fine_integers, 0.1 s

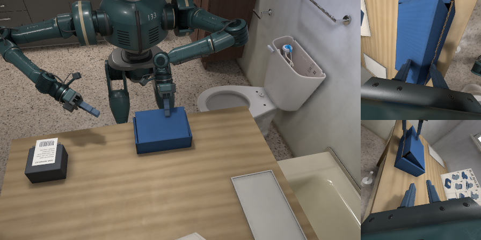R 421 -214 146, 49 76 -42, 56 9 82, 28. L 422 59 100, 52 -2 -85, -85 5 -52, 49. Base. Camera 1167 -98 924, -63 19 -75, 24 97 4
42051,-21409,14601,12496,22684,16441,2829,42203,5857,10017,-18548,19698,-5453,4928,0,0,0

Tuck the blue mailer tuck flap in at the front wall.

41542,-26902,14741,14863,21990,13237,2829,42095,5921,9679,-19425,20607,-4126,4892,-1,4,0
